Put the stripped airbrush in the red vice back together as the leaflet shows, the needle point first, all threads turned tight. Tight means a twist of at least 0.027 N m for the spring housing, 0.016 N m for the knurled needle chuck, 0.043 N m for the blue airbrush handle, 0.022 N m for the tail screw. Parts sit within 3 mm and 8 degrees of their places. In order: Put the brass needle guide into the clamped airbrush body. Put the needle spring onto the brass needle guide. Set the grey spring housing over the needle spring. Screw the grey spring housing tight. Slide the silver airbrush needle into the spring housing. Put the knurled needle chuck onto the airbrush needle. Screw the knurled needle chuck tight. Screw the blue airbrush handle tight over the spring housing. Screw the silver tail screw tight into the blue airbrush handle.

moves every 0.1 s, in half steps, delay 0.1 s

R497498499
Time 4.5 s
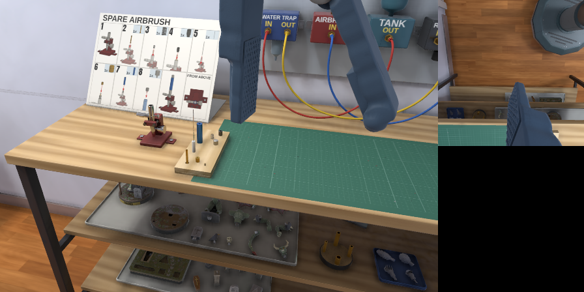C529 R509529313500600500412500548090e448391303

E509508
E533527
E567554
E600581
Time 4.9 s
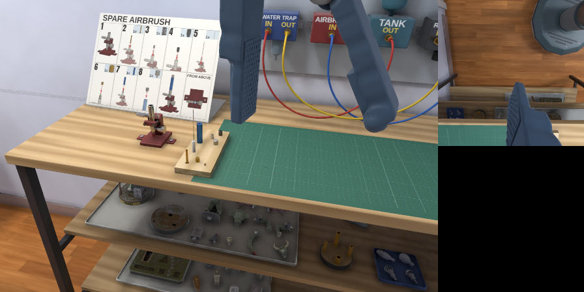C529 R509529313500600500413500548090e449391303

E624601
E634609
E628604
E605586
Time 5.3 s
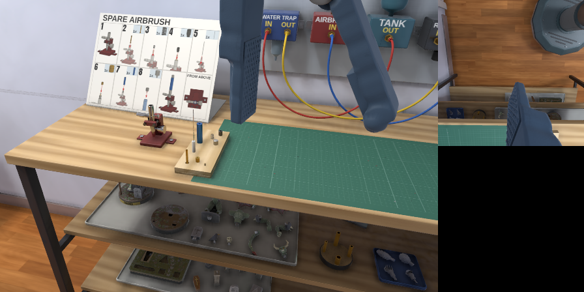C529 R509529313500600500413500548090e449391303

E570557
hold
hold
hold
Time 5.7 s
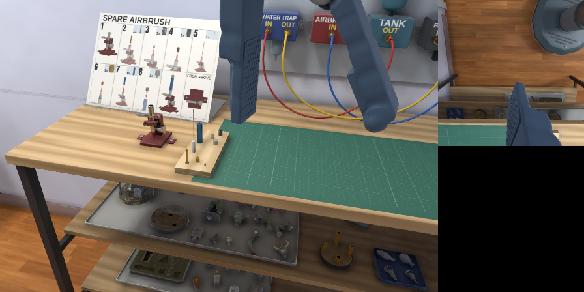C529 R509529313500600500413500548090e449391303

hold
hold
hold
R497480502
R494464510
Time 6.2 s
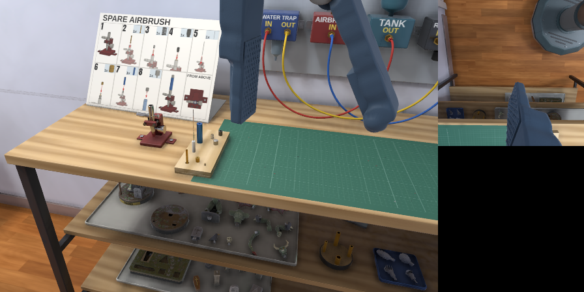C529 R509528313500600500413500548090e448391303

R486468540
R476486571500498500500
R471512592
R472528598500498500460
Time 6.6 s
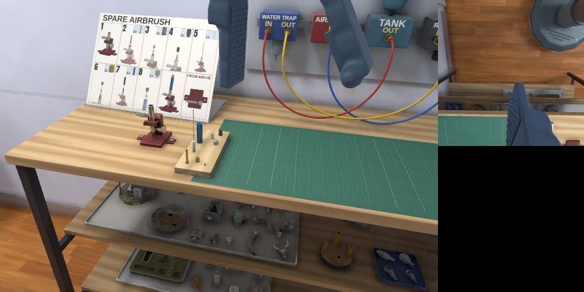C529 R505525326500600500412500548090e444389309

R471536601502498499460
R471536600502498499460
R469536599502498499460
R470536600502498499460
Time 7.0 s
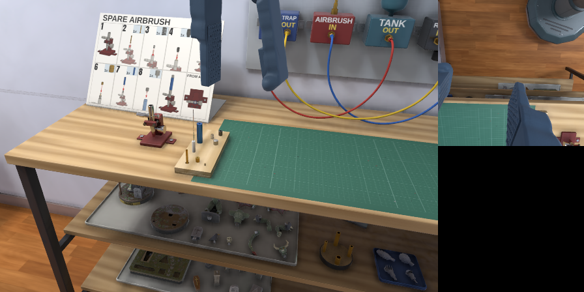C529 R499533347500600499412501547046e447393321

R471536602503498501464
R470536602503498501500
R472536601
R471538601502498499500
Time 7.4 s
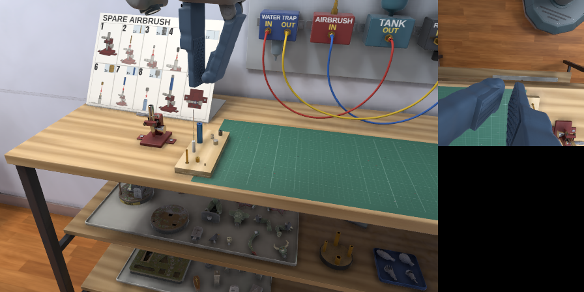C529 R493541368500600499411500546010e448400335

R471538601502496499500
R470536599
R471536593
R473536585503498501500
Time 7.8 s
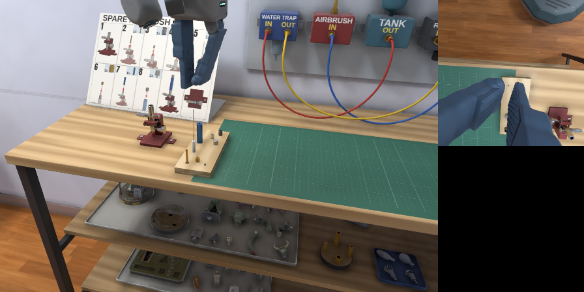C529 R487549389500600499410501544010e448408349

R480536568
R486534549
R492530529
R495522513
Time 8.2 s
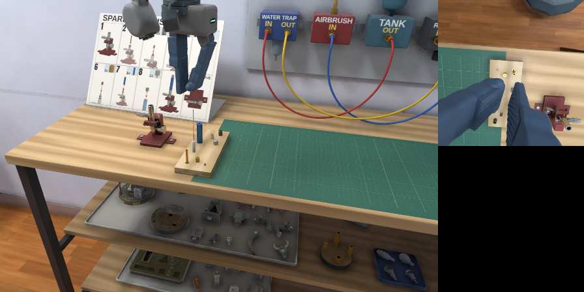C529 R484557401500600499410500543010e448416357

R496510502502500499500
hold
hold
hold
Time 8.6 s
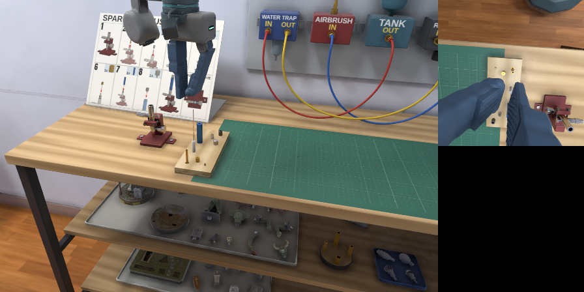C529 R484559401500600500410500543010e448417358

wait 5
R496496497
hold
R497496499
hold
hold
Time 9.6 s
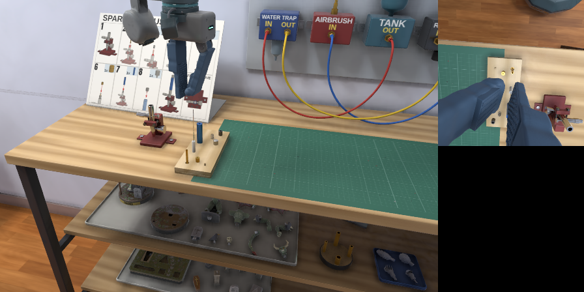C529 R484558401500600500410500543010e448416357

R498504501
R496516502
R495544504500498500500
R495570509
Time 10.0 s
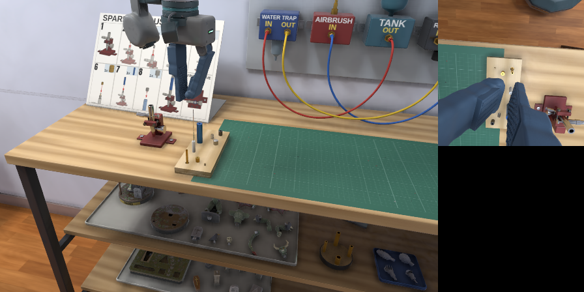C529 R484563401500600500410500543010e450420359

R494582512500498500500
R495578509
R496564506501498497500
R495550504
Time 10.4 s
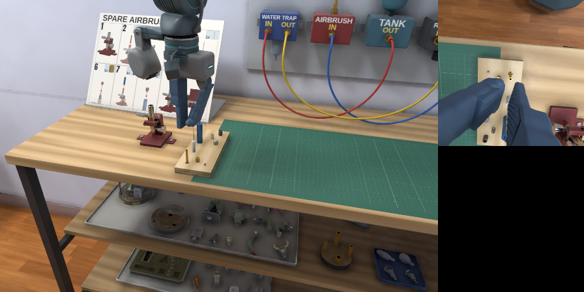C529 R483579404500600500409500542010e454432366

R497534504
R497522499500500500500
R497510499
hold
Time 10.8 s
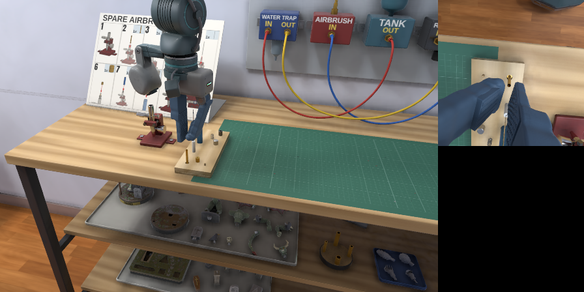C529 R483585404500600500409500542010e455437368

hold
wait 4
R499512498
R500528500499500498500
R497540499
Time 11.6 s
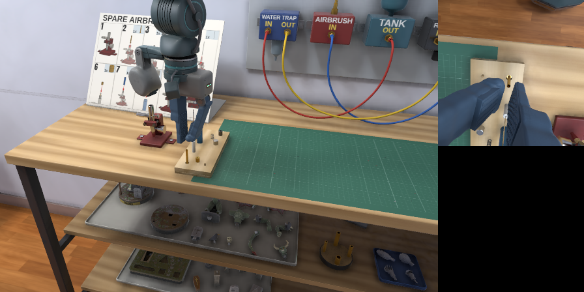C529 R483587404500600500409501542010e455440369

R497540499
R497532499
R499522498
R499510498
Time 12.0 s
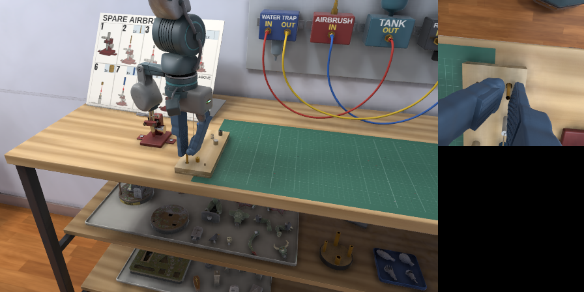C529 R483595404501600499409501542010e456446371

hold
hold
R497496499500500500490
hold
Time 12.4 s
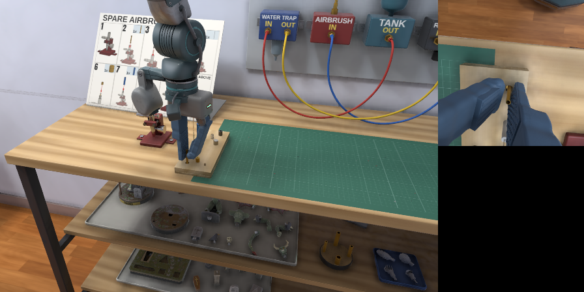C529 R483596404501600499409501542010e457446371

hold
hold
hold
hold
hold
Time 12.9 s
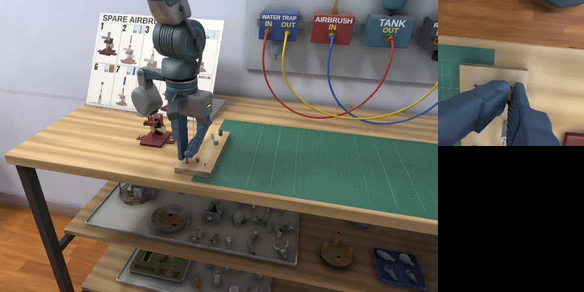C529 R483596404501600499409501542004e457446371

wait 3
R497482499
R497460499
R497432499
R495414503
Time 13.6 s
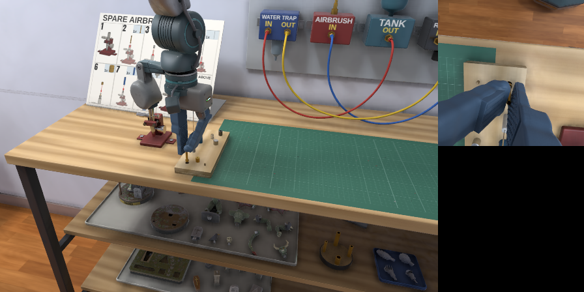C529 R483589404501600500409501542004e455440369

R487404515
R477406531
R462420551
R450438567
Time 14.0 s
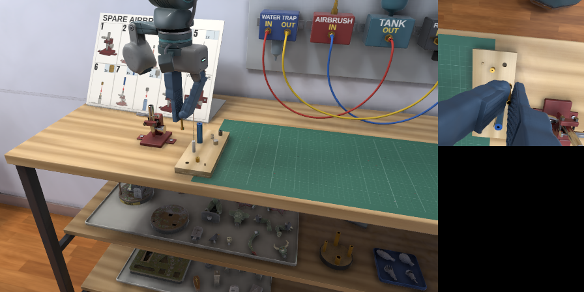C529 R478570410501600499409501542004e447427367

R443448577501500502500
R441450578
R445452572
R451458565501502502500
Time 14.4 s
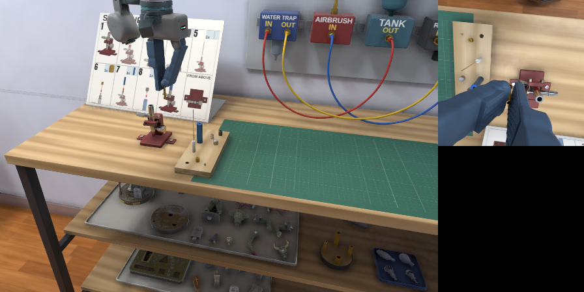C529 R467560426501600499409501542004e437423371

R461472554
R469488541
R480506523503500501500
R491514509
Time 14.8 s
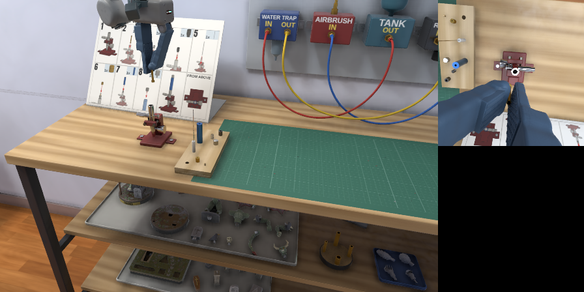C529 R460557436500600500410500543004e433425375

hold
R501502497
hold
hold
hold
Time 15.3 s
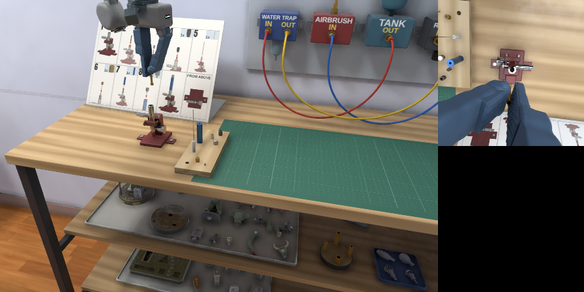C529 R460559436500600500409500543004e433426375

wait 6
R500508496
R498518496
R498526496
R496526497
R496522495
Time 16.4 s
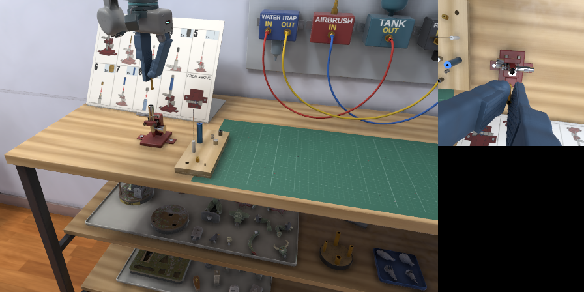C529 R460564436500600500409500543004e434429377

R496514495
hold
hold
hold
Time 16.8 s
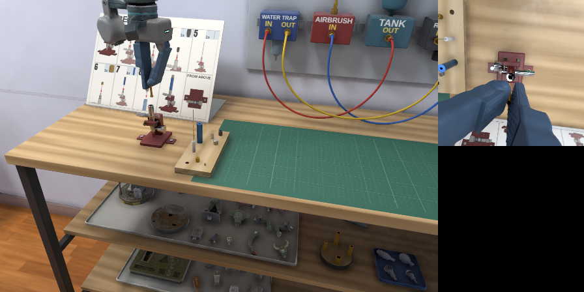C529 R459567435500600500409500543004e434430377

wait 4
R497508495501500502500
R495518489
R497522488
R497516493
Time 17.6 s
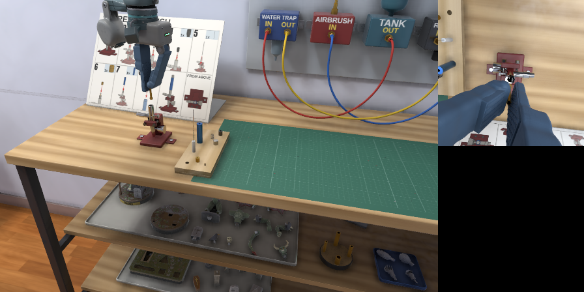C529 R459569434499600501410499543004e434432378

hold
R499500498
hold
hold
R499500498
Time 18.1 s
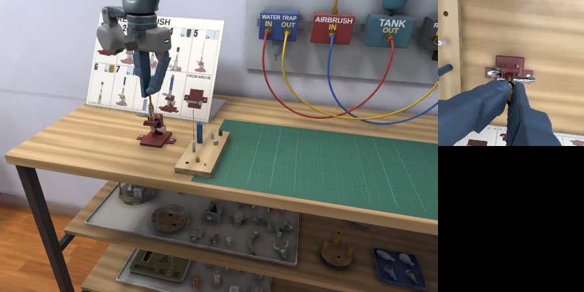C529 R458571434499600501410499543004e434432378

R499504498
R499506498
R499498498
hold
hold
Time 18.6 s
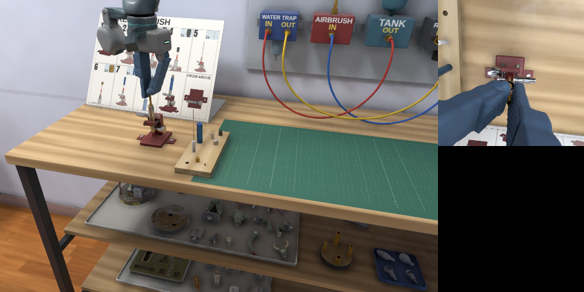C529 R458572434499600501410499543004e435433379

hold
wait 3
R499496498
R499494498
hold
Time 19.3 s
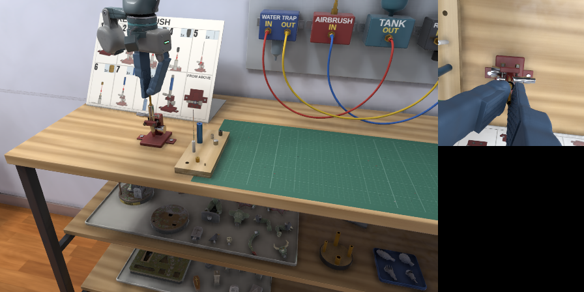C529 R458571434499600501410499543004e435433378

hold
R499500498
R499504498
R499506498
R501506497
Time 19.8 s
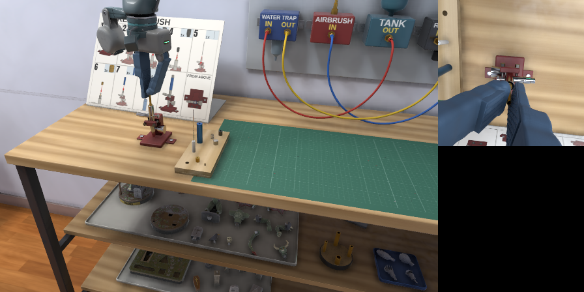C529 R458572434499600501410499543004e435433379

R501508497
R499508498
R499508498
R499506498
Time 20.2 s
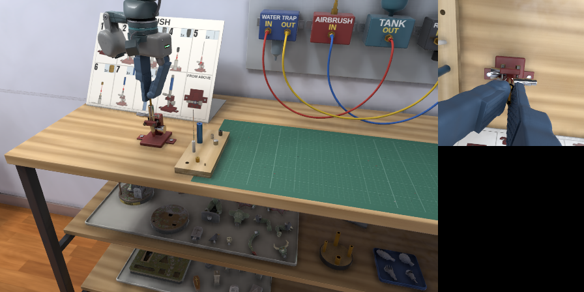C529 R458574434499600501410499543004e435435379

R499506498
R499506498
R499508498
R499508498
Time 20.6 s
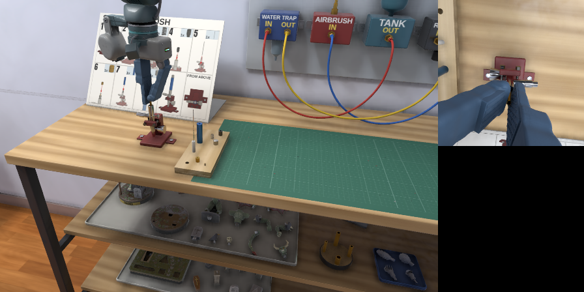C529 R458576434499600501410499543004e435436380

R499504498
hold
R499498498
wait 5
R501498497501500502510
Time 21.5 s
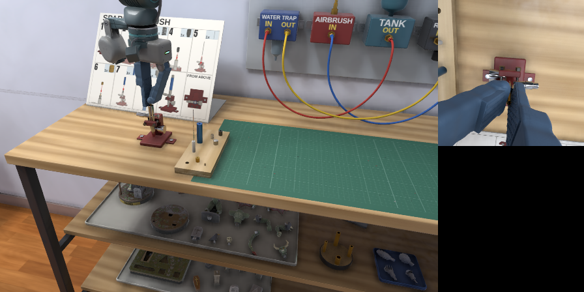C529 R458577434499600501410499543004e435437380

R501498497501500502508
hold
hold
hold
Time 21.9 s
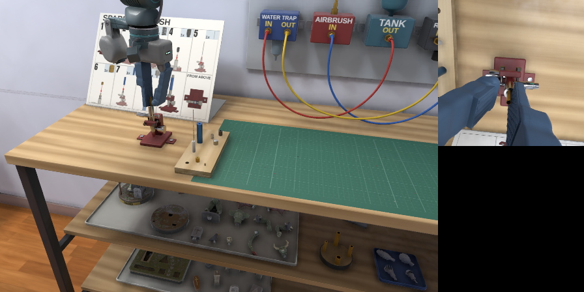C529 R459577434498600501410498543014e436437380

hold
R497496499
hold
R497486499
R497470499
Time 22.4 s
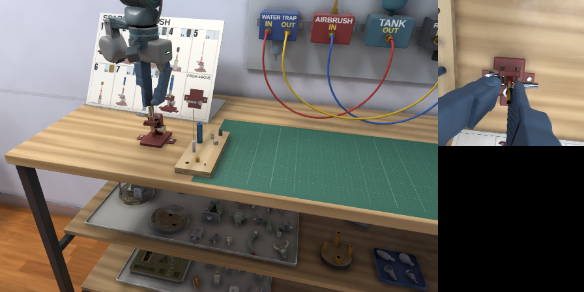C529 R458577434498600501410498543014e435436380

R505448497
R520430495502498504500
R547444495504496509497
R575484495508494516500
